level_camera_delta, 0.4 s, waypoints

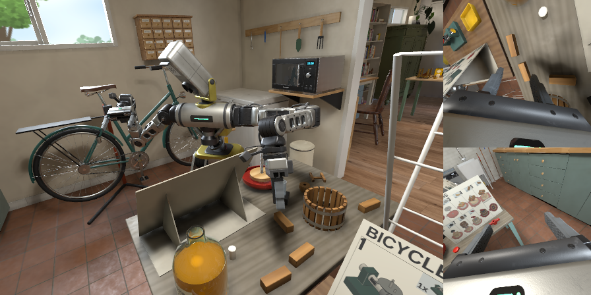R -498 275 978, 5 41 -91, -100 3 -4, 110. L 133 387 512, 2 91 -42, 7 42 90, 56. Base. Camera 570, -2 39 92, 100 6 0

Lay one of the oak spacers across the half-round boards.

R500500500 L511564449511471538500
